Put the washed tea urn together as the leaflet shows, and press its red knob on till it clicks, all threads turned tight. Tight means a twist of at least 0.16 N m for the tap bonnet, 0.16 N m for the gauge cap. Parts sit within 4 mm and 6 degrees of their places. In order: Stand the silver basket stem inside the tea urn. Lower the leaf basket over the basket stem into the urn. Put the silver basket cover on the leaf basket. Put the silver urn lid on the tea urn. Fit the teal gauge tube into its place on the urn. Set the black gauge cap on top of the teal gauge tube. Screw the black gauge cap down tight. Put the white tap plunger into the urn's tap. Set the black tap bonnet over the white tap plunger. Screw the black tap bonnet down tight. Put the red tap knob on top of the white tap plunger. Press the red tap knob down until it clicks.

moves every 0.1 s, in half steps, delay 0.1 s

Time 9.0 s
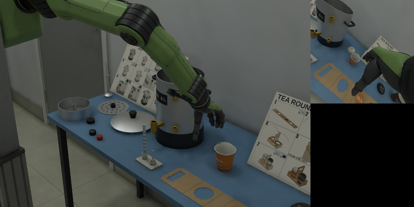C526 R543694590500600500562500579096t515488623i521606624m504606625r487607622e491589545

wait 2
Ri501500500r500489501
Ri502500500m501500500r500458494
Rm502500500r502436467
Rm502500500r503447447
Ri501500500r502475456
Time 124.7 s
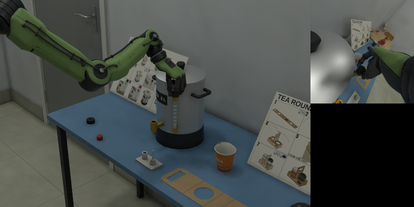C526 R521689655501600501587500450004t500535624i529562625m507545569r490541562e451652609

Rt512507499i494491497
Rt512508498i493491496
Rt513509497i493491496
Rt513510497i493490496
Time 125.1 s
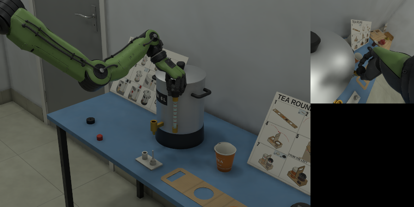C526 R521689655501600501587500450010t504531625i524565625m507545569r490541562e451652609

Rt513511496i494489496
Ri496488496
Rt504500500i496501500
Rt501498500i498503500
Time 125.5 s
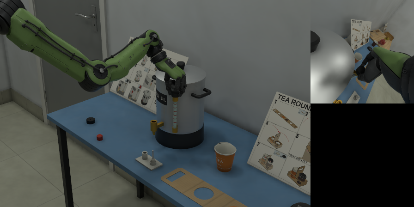C526 R521689654501600501587500450014t514528625i516567625m507545569r490541562e451652609

Rt500496500i499505500
Rt498497499i502503499
R500500500t492499500i508501500
Rt486504500i513496500
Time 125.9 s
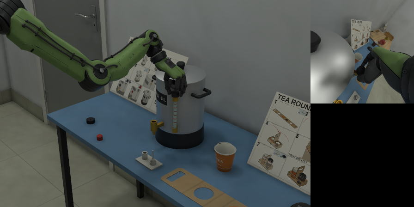C526 R521689655501600501587500450019t509524624i520571625m507545569r490541562e451652609

Rt485508500i515493500
Rt490509500i510491500
Rt499510499i502491499
Rt507512499i495488498
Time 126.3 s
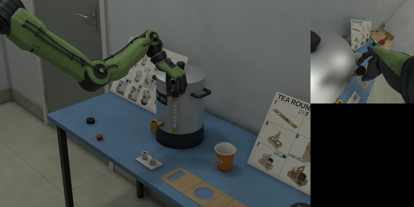C526 R521689655501600501587500450004t498535624i531561625m507545569r490541562e451652609

Rt511513499i493487497
Rt511507500i494491498
Rt511507499i494492497
Rt511507499i493492497
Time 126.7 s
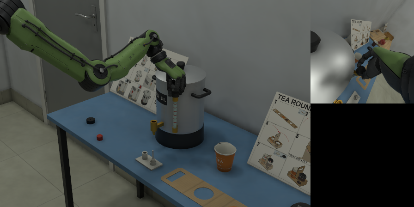C526 R521689654501600501587500450004t500534625i529561626m507545569r490541562e451652609

Rt512508498i493492496
Rt513509497i493492496
Rt513510497i493491496
Rt513511496i494490496
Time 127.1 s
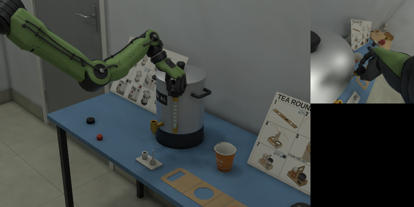C526 R521689654501600501587500450011t506530625i522566625m507545569r490541562e451652609

Rt512512496i495489496
Ri497488497
Rt503499500i497501500
Rt501496500i499505500
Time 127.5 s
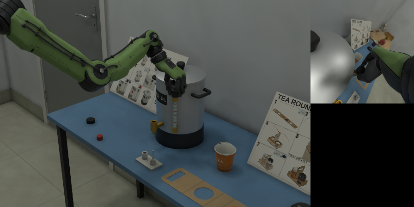C526 R521689654501600501587500450014t514528624i515568625m507545569r490541562e451652609

Rt499496500
Rt494498500i505502500
Rt488502500i511498500
Rt484507500i515494500
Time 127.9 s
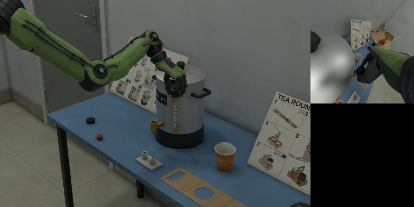C526 R521689655501600501587500450019t509525625i520571625m507545569r490541562e451652609

Rt487508500i513492500
Rt495510499i505491499
Rt505512499i498489498
Rt510513499i493487497
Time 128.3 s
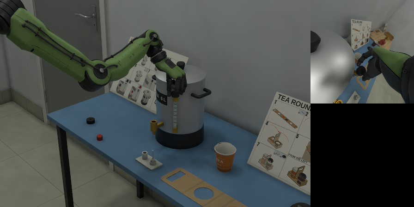C526 R521689655501600501587500450003t498535624i531561625m507545569r490541562e451652609

Rt512508500i494491498
Rt511507500
Rt511507499i494492497
Rt512507498i493492496
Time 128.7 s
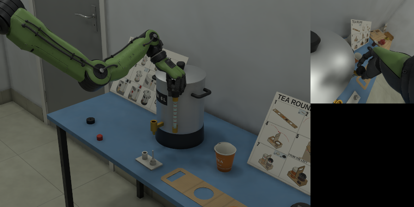C526 R521689654501600501587500450004t501534625i529562625m507545569r490541562e451652609

Rt513508497i493492496
Rt514509497i493491496
R498500501t513510497i493490497
Rt513512497i494489497
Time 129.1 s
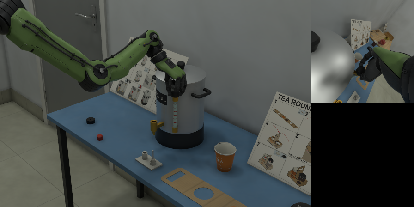C526 R521689654501600501587500450012t508529625i520567625m507545569r490541562e451652609

Ri496488497
Rt504500500i496501500
Rt502497499i498503499
Rt500495499i499504499
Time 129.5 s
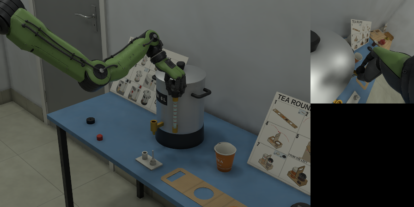C526 R521689655501600501587500450016t513527624i515570625m507545569r490541562e451652609

Rt497497499i503503499
R500500500t491500500i509500500
Rt485505500i514495500
Rt485508500i515492500
